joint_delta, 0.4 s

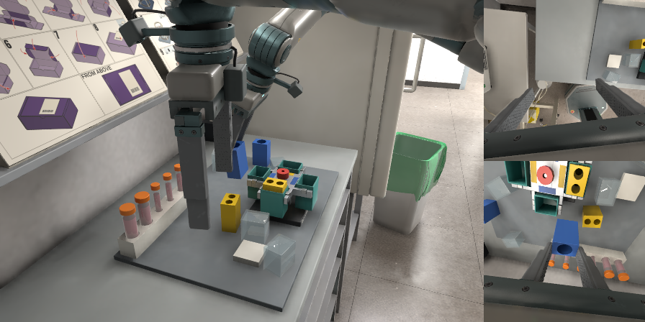R joints 116 31 -120 104 -95 70 85, 689 -201 1108, 35 -15 -92, 24 97 -7, 49. L joints 122 33 -112 90 -64 87 -129, 635 205 1230, 0 0 -100, 0 -100 0, 128. Torso joints 787. Base. Camera 523 620 1484, 15 -88 -45, -99 -16 -2

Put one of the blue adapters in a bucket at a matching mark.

R525572476581496513501494 L499499500498500500499500 B500500500
